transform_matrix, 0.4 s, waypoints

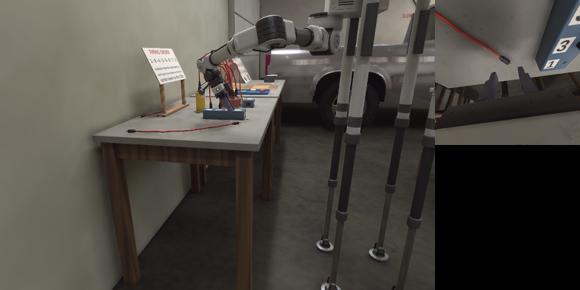R 619 100 871, -48 -5 -88, 12 -99 -1, 44. Base. Camera 350 1302 1102, 26 -92 -31, -97 -26 -3
matrix: 0.872 0.115 -0.476 0.619 0.105 -0.993 -0.050 0.100 -0.478 -0.007 -0.878 0.871; gripper: 0.044
base: 0.000 0.000 0.000

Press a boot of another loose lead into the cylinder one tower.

matrix: 0.649 0.518 -0.558 0.603 0.396 -0.856 -0.333 0.104 -0.650 -0.005 -0.760 0.864
base: 0.001 0.000 0.000
